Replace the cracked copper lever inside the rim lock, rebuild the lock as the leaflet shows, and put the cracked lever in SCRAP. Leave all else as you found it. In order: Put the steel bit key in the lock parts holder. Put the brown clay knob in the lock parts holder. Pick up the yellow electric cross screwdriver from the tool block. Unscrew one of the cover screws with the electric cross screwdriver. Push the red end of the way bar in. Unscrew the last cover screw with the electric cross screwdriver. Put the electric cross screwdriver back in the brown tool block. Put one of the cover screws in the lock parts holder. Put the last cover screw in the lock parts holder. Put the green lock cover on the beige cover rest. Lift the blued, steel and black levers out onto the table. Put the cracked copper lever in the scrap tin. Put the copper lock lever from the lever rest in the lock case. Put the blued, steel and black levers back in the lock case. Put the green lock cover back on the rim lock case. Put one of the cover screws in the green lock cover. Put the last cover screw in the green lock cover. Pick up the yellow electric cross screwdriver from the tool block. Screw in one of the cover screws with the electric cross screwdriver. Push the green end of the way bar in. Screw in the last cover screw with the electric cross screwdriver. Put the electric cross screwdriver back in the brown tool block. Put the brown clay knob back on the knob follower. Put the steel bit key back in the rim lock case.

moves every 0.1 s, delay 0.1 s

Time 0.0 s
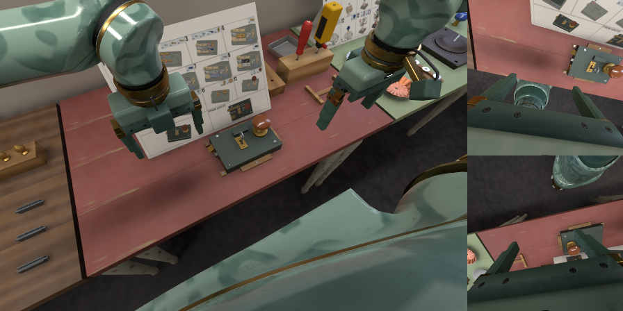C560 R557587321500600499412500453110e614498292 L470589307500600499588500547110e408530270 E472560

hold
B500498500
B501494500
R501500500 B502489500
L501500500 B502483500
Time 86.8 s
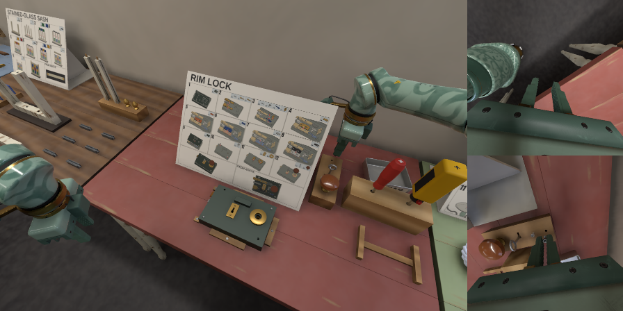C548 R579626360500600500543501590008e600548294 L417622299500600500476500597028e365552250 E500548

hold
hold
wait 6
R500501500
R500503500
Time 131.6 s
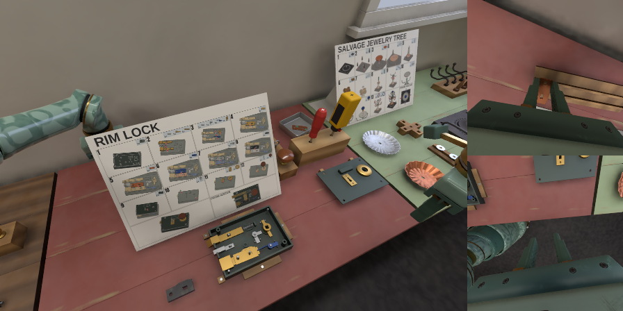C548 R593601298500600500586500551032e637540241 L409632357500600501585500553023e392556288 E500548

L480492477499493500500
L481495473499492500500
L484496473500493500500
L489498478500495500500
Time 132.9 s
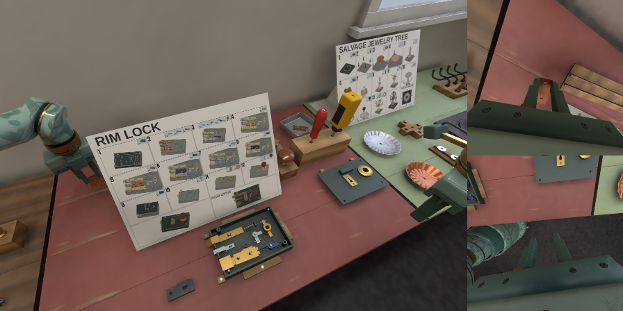C548 R594601298500600500586500551032e639540241 L399629342500600500576500565023e380553274 E500548

B495474534
B495468542
B494462550
B493457557
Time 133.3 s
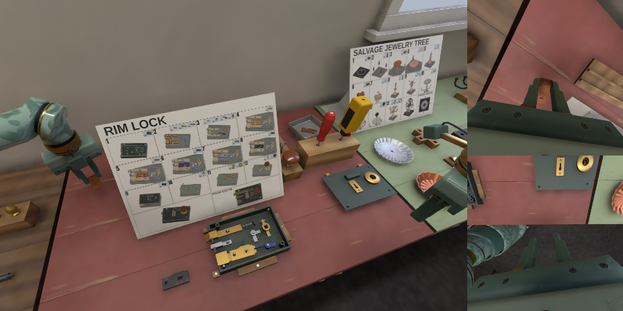C548 R594601299500600500586500551032e639540243 L399629342500600500576500565023e380553272 E500548

B492453562
B492450566
B493447570
B492444573
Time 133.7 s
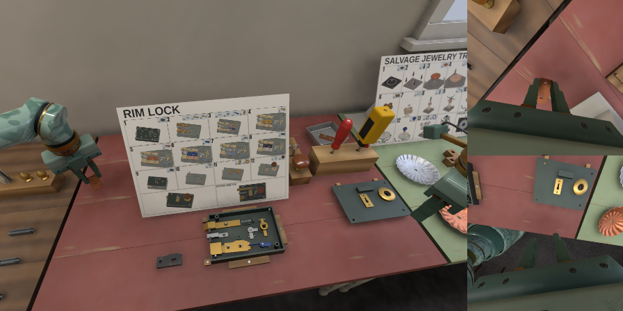C548 R593601299500600500586500551032e637540241 L399629342500600500576500565023e379554275 E500548

L501499500 B492444574
B492444574
B492445572
B492446570
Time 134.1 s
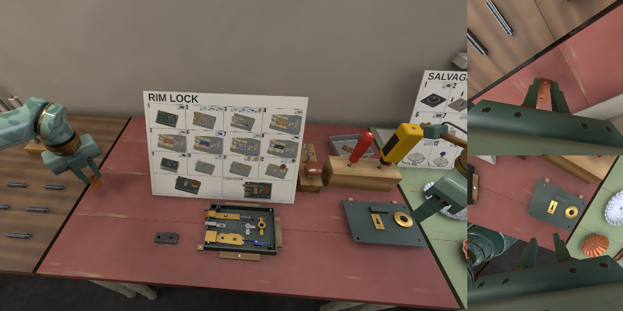C548 R593601299500600500586500551032e637540241 L399629342500600500576500565023e379553276 E500548

B492449567
B493453563
B493457557
B494462550
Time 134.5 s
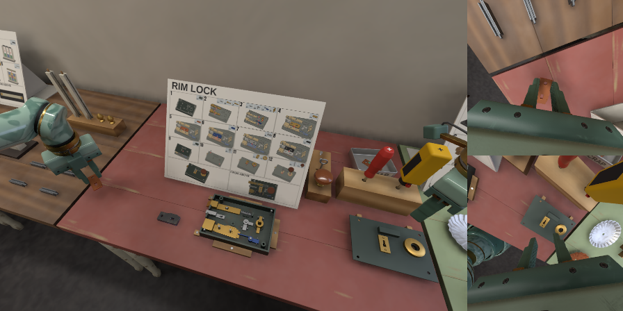C548 R593601299500600500586500551032e637540241 L399629342500600500576500565023e378553276 E500548

B495468542
B495473535
B496480527
B498487517
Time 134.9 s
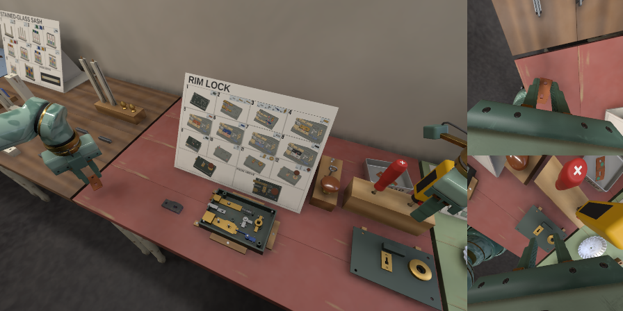C548 R593601298500600500586500551032e638540242 L399629342500600500576500565023e379553274 E500548

B499494508
hold
hold
hold
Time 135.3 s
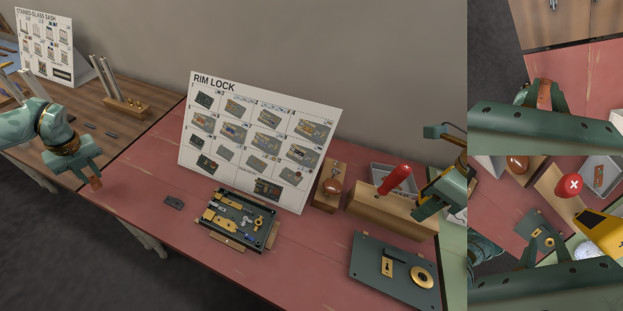C548 R593601298500600500586500551032e637540241 L399629342500600500576500565023e379553275 E500548

hold
hold
hold
R494500502 L507498497500499500500
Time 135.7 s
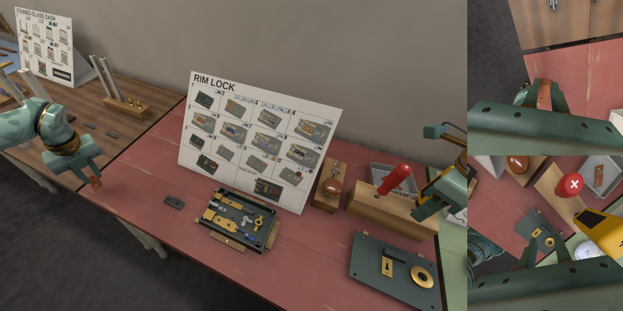C548 R593601298500600500586500551032e637540241 L399629342500600500576500565023e379553275 E500548

R486502505 L517497494500498500500
R475504509 L530495491500497500500
R466507513 L541494487500495500500
R462510515 L548494485500494499500
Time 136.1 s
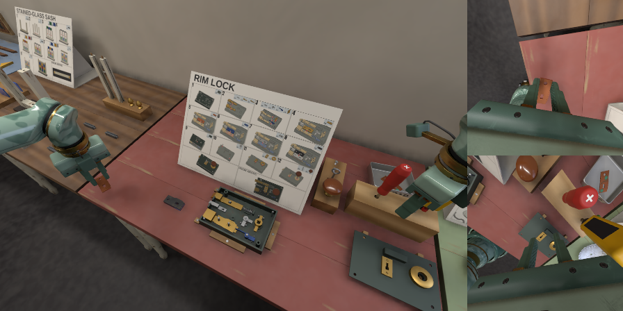C548 R584603302500600500586500551032e635539251 L411627338499600500573500569023e379553276 E500548

R464513514 L551495484500494499500
R473511510 L552496483500494499500
R482507506 L553497483500494500500
R491503503 L553498483500494500500
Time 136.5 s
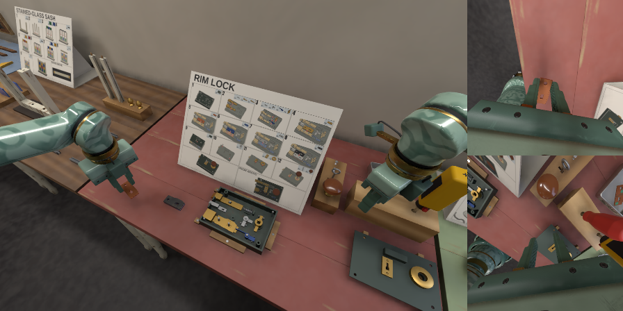C548 R572607307500600500586500552032e630541262 L430626332500600500567500574023e382554278 E500548

L553499483500493499500
L552501483500493499500
L552503483500494499500
L552504484500494500500
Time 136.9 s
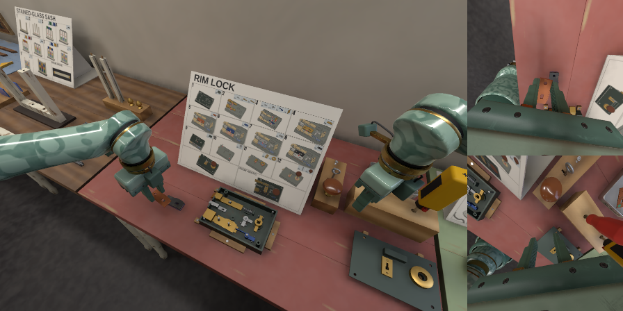C548 R571607307500600500586500552032e629541265 L455626324500600500558500581023e393559288 E500548

L552505484500494500500
L552506483500494499500
L551507483500494499500
L548507484500494499500e538516511
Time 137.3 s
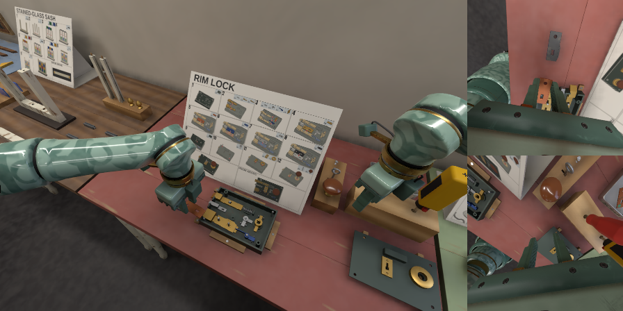C548 R571607307500600500586500552032e629541265 L474629318500600500552500586023e404563294 E500548

L543508486500495500500e536516508
L532506489500497500500
L520504493500498499500
L509502497
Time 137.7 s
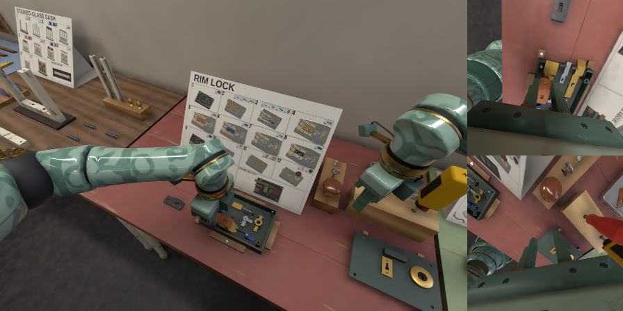C548 R571608307500600500586500552032e629541265 L491632312500600500546500589023e420569298 E500548

hold
hold
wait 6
L500500501
L499502502
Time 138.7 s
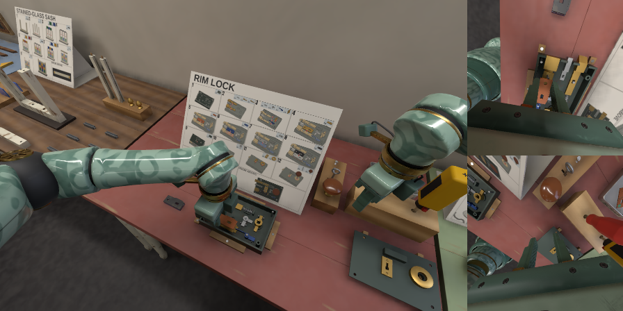C548 R571608307500600500586500552032e629541265 L491632312500600500545500589023e421569298 E500548

L499504502
L499505502500499500500
L500505502
L500505502
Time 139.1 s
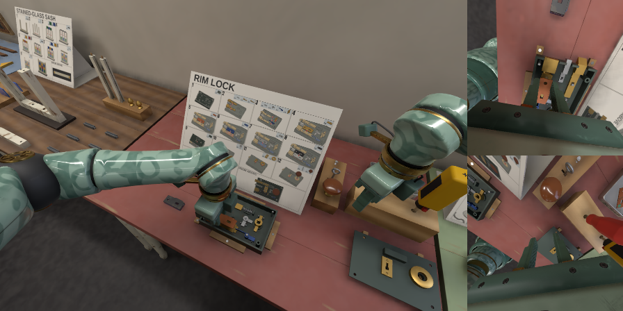C548 R571608307500600500586500552032e629541265 L491634313500600500545500589023e421570297 E500548

L500505501
L500505500
L500505500
L500505500
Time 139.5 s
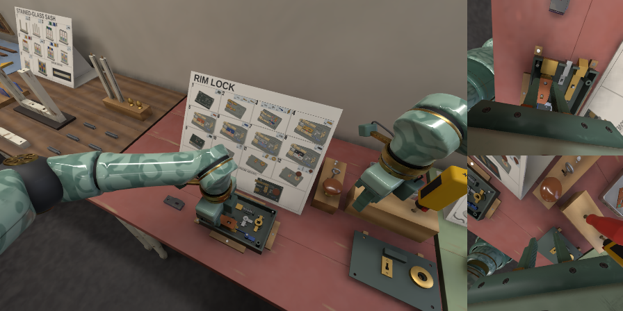C548 R571608307500600500586500552032e629541265 L491637314500600500545500589023e421571297 E500548

L500505500
L500505499
L500506499
hold
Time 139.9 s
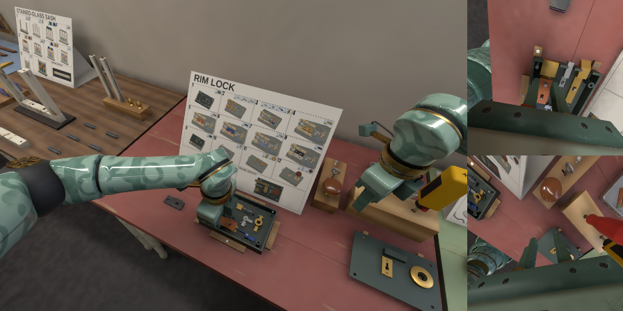C548 R571608307500600500586500552032e629541265 L491639314500600500545500589023e422573296 E500548

L500499500
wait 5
L500500499500500500510
L500500500500500500504
hold
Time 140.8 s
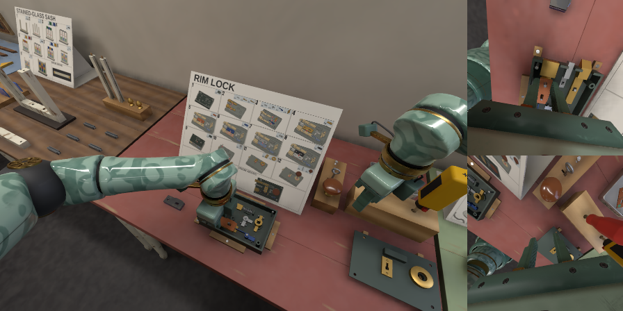C548 R571608307500600500586500552032e629541265 L491639314500600500545500589033e422573296 E500548

hold
hold
hold
L500497499
L500494499
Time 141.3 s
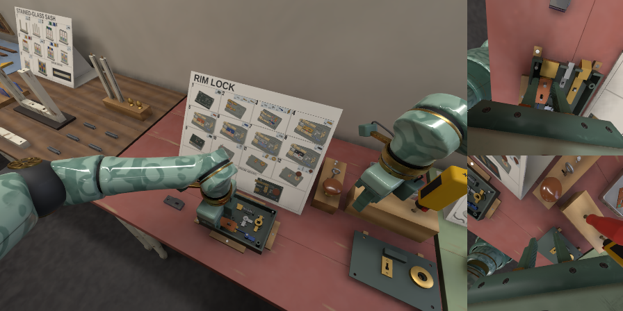C548 R571608307500600500586500552032e629541265 L491639314500600500545500589027e422573296 E500548

L500489500
L499485500
L493484502
L485486506500500500508
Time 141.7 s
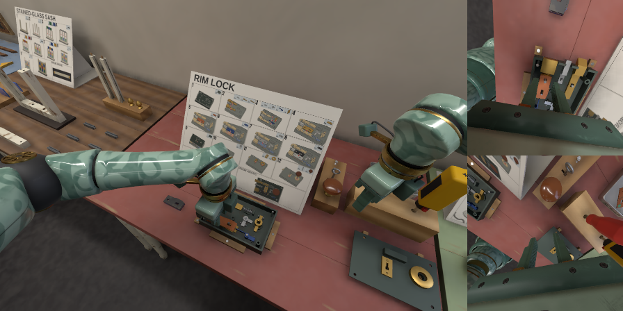C548 R571608307500600500586500552032e629541265 L491634314500600500545500589027e421570297 E500548

L472490512
L461495517
L453500520500501500500
L449504521
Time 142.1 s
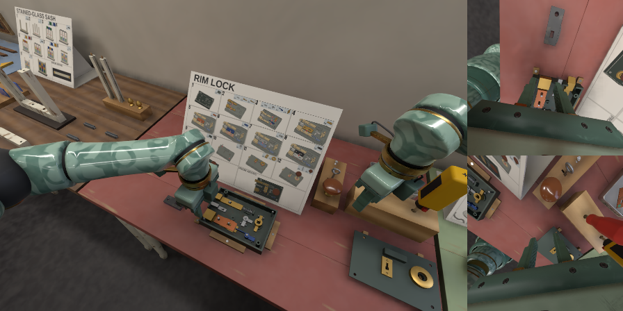C548 R571608307500600500586500552032e629541265 L475631321501600500545500589035e408565295 E500548

L450507521
L454509519501500501500e476500486
L466508514
L478506509
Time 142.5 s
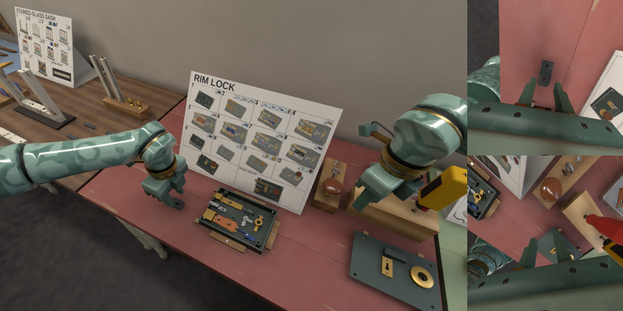C548 R571607307500600500586500552032e629541264 L458634328500600500546500589035e399564290 E500548

L489503504
hold
hold
hold
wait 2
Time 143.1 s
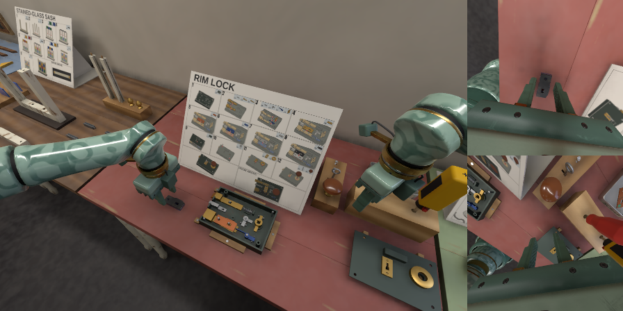C548 R571607307500600500586500552032e629541265 L454635330500600500546500589035e396564288 E500548

hold
L501504500
L501508500
L501512499
L501513499
L500510499
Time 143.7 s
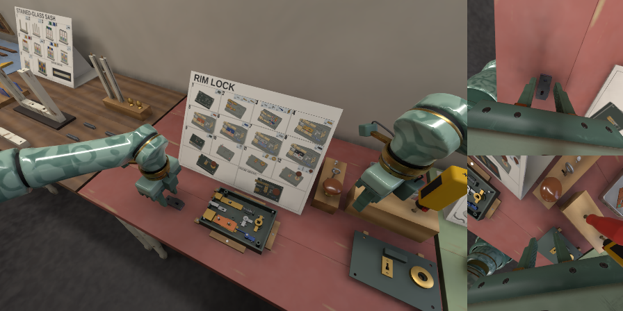C548 R571607307500600500586500552032e629541265 L454639330500600500546500589035e398567288 E500548

L500506500
hold
hold
hold
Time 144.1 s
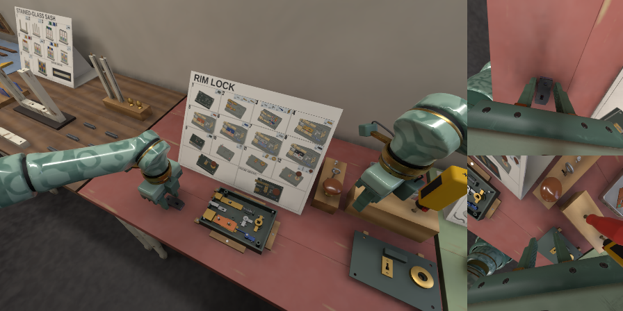C548 R571607307500600500586500552032e629541265 L454642330500600500546500589035e398567288 E500548

L500500499
L500501499
hold
L500501500499500500500
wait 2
L499501499501500500465
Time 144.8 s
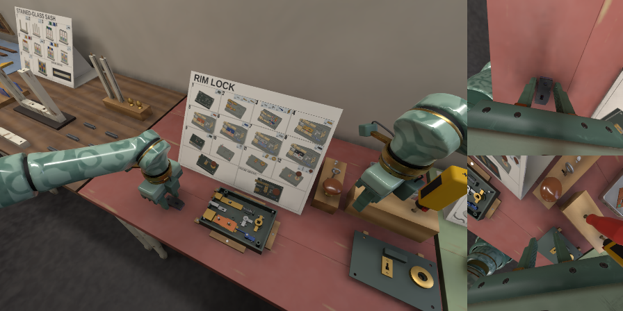C548 R571607307500600500586500552032e629541265 L454642330500600499545500589035e398567288 E500548

hold
L500501500
hold
hold
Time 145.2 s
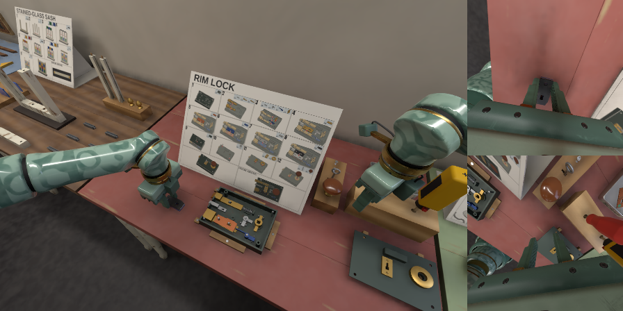C548 R571607307500600500586500552032e629541265 L454642330500600500546500589024e398567288 E500548

hold
L500496500
L502490499
L510483496
L520479491
L532481485
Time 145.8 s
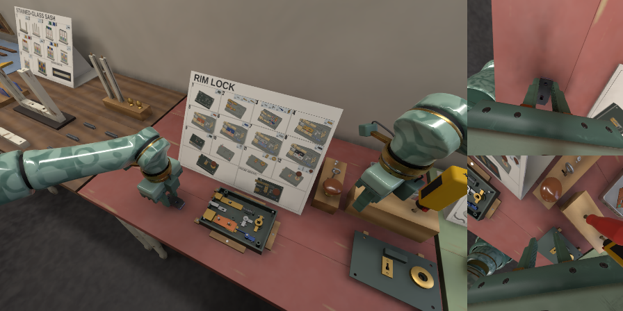C548 R571607307500600500586500552032e629541264 L456638329500600500545500589024e398566289 E500548

L541485482
L547490479
L549493478
L547497479
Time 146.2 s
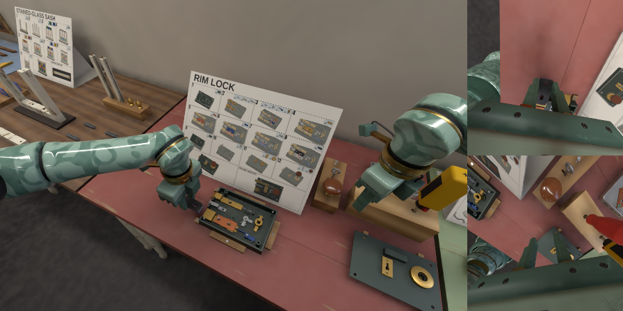C548 R571607307500600500586500552032e629541265 L475632321500600500545500589024e410565295 E500548

L542500481e532510508
L531502486
L519502491
L508501495
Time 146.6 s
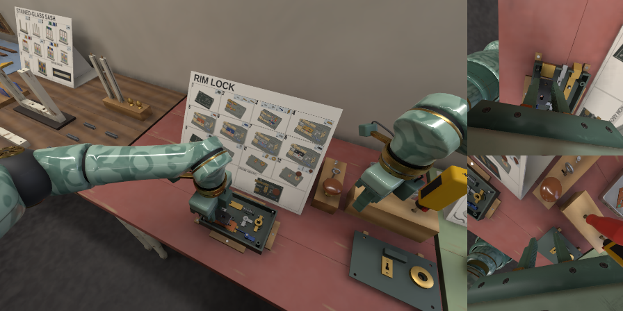C548 R571607307500600500586500552032e629541265 L490632314499600500545500589024e420568298 E500548

hold
L500499500
hold
hold
hold
